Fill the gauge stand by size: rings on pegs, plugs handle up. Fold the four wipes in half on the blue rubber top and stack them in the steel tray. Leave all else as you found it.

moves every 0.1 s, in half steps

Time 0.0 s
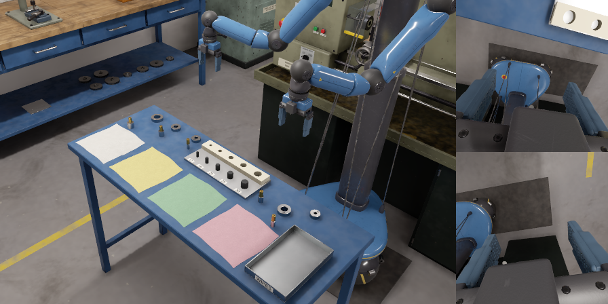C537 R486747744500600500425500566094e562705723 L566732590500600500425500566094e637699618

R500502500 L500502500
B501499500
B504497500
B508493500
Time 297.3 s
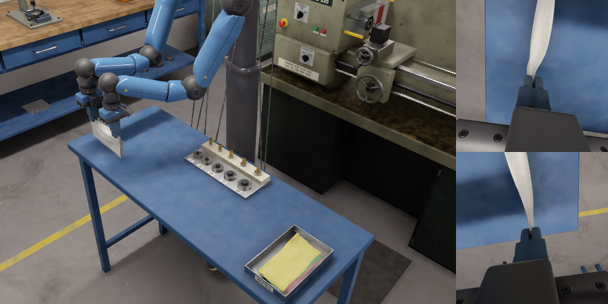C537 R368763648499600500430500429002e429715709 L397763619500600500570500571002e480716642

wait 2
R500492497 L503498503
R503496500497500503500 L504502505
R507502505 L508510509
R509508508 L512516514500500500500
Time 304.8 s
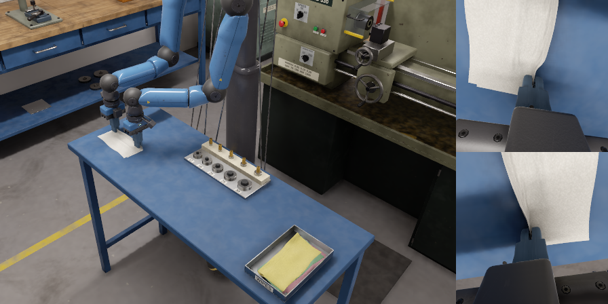C537 R385787665500600500430500429002e447724727 L414787637500600500570500571002e500723649

hold
hold
R500498500 L503500503
R499492498 L500494500
R496484495 L497484497
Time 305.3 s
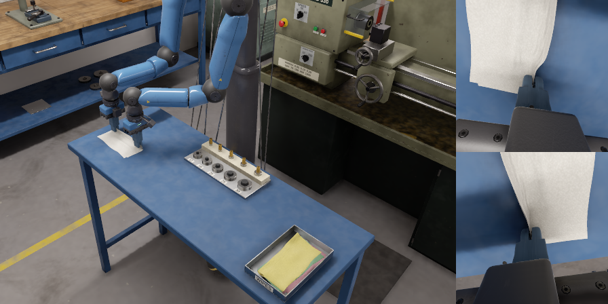C537 R384786665500600500430500429002e446724727 L414786636500600500570500571002e499723649

R496476493 L495474494
R495468491 L491466492
R491462489 L488462489
R488458486 L488460489
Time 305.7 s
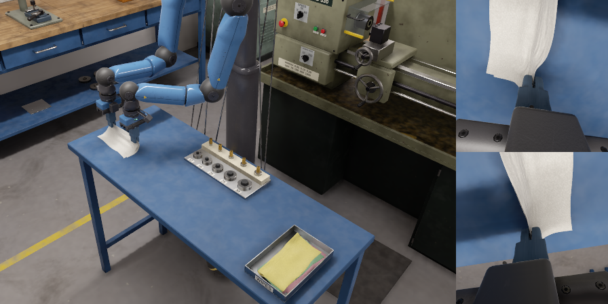C537 R382778662500600500430500429002e444723725 L411778634500600500570500571002e497722648

R488460486 L488458489
R490460485 L491458487
R494460484500498500500 L494460484
R496462477501496502500 L498464483498496501500
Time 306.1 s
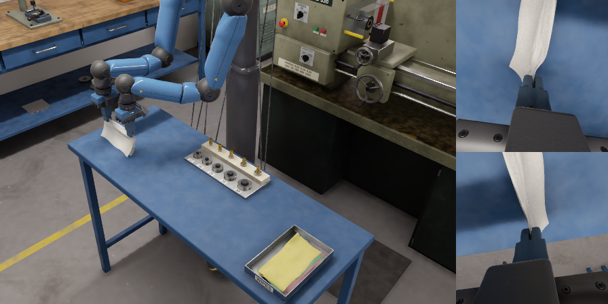C537 R379768658499600500430499428002e441722721 L409768630500600500570500572002e494721647

R496468471500490503500 L504468483500490503500
R497474466498480504500 L512472487500482506500
R496476459498472507500 L519478489498474507500
R498478452498470507500 L523482490498470507500
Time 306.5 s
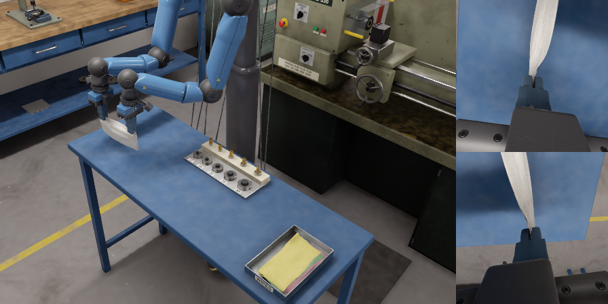C537 R378762649496600499443497418002e438720715 L412762626496600499557504582002e496722646

R502482448498470507500 L525482489498468507500
R505482445498468510500 L527484485498468507500
R507482441498468510500 L524486482499470508500
R510484435500470506500 L525490480501470504500
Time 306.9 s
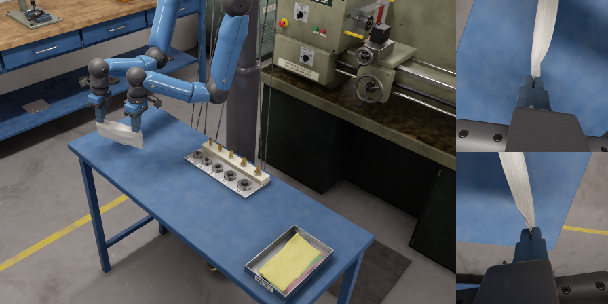C537 R379758636490599496464493407002e436717708 L417758622490599497536507593002e502723647

R510484433501470504500 L526490478503468503500
R510486438501468504500 L522494483501468502500
R508486442498468504500 L519498489501470502500
R510484444498470504500 L516498494503470500500
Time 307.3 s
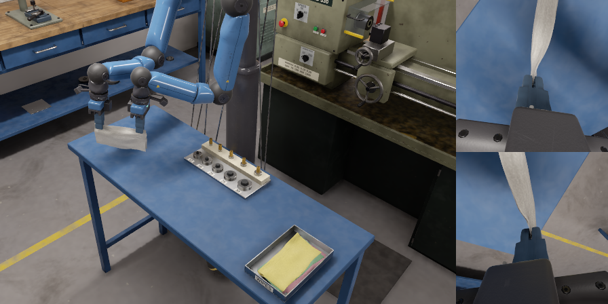C537 R381756623490599496488495401002e434712698 L421756618490599496512505599002e505724647

R510480444498468504500 L516498497503470500500
R508476440497468505500 L514498495503470500500
R509474437495470507500 L515500493503470500500
R509470437495472507500 L512502492501470502500
